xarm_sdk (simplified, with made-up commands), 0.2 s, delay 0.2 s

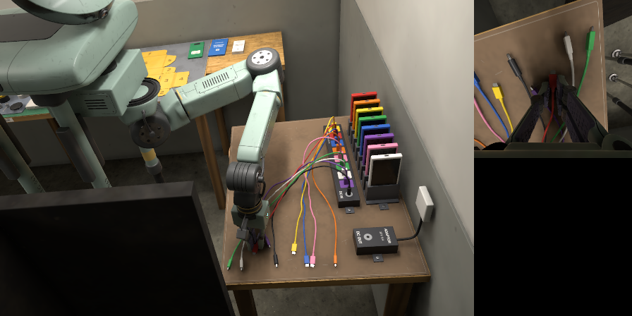R 532 -198 780, 0 0 -100, -99 14 0, 12. Base. Camera 720 -829 1665, -22 72 -66, 97 17 -15
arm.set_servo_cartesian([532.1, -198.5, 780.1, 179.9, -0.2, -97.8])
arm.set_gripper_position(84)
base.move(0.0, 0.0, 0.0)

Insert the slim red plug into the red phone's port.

arm.set_servo_cartesian([543.0, -187.9, 823.1, 179.6, 0.9, -97.8])
arm.set_gripper_position(2)
